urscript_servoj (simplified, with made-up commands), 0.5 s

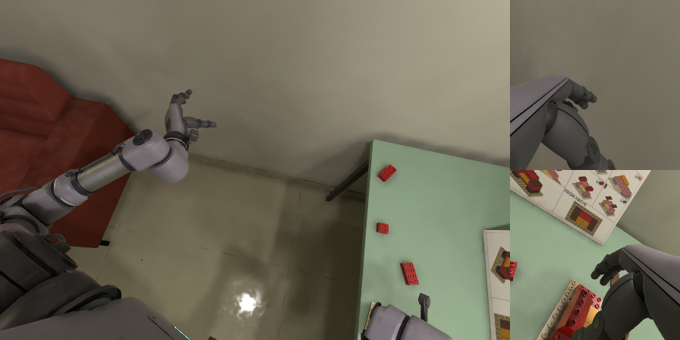R joints -19 11 120 -26 -96 82, 297 -417 109, 1 0 -100, 14 -99 0, 74, tips 15 2 124, 25 91 125, 5 91 125, -11 40 66, -27 38 59. L joints -19 48 131 159 68 -53, 462 401 247, 83 -5 -56, -23 -94 -25, 96, tips 15 12 123, 26 -106 124, 5 -106 125, -16 -106 122, -40 -102 103. Torso joints 525. Base. Camera 206 31 832, 30 20 -93, 56 -83 0
right: servoj([-0.3315, 0.1974, 2.0988, -0.4619, -1.6833, 1.4301])
right: rq_move(58)
right: set_thumb([0.015, 0.002, 0.124])
right: set_index([0.025, 0.091, 0.125])
right: set_middle([0.005, 0.091, 0.125])
right: set_ring([-0.011, 0.040, 0.066])
right: set_little([-0.027, 0.038, 0.059])
left: servoj([-0.3230, 0.8418, 2.2914, 2.7808, 1.1907, -0.9304])
left: rq_move(0)
left: set_thumb([0.015, 0.012, 0.123])
left: set_index([0.026, -0.106, 0.124])
left: set_middle([0.005, -0.106, 0.125])
left: set_ring([-0.016, -0.106, 0.122])
left: set_little([-0.040, -0.102, 0.103])
set_torso([0.525])
set_base([0.000, 0.000, 0.0000])

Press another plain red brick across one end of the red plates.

right: servoj([-0.3241, 0.1975, 2.0992, -0.4614, -1.6905, 1.4256])
right: rq_move(59)
right: set_index([0.024, 0.091, 0.125])
right: set_little([-0.027, 0.038, 0.058])
left: servoj([-0.3186, 0.8398, 2.2886, 2.7817, 1.1892, -0.9334])
left: set_index([0.026, -0.105, 0.124])
set_base([0.005, 0.001, 0.0342])
